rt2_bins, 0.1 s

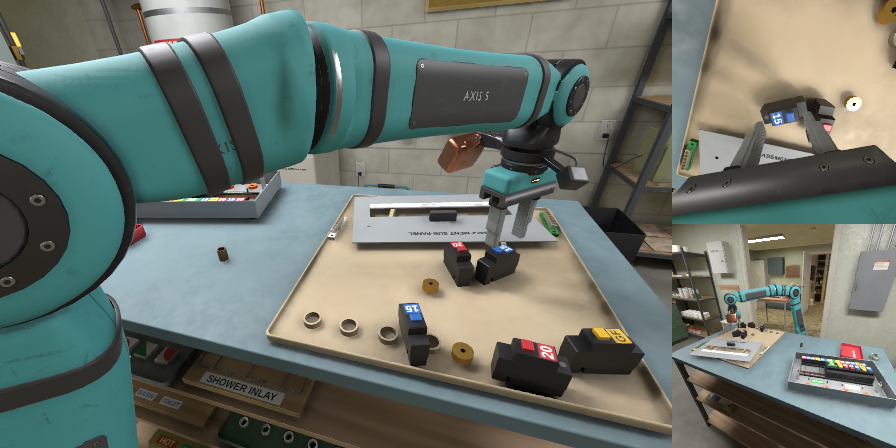R 714 -210 979, -1 0 -100, -89 45 1, 53. Base. Camera 191 -280 1268, 66 57 -49, 63 -78 -6

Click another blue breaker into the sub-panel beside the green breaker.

0 128 129 120 128 128 128 132 128 128 128
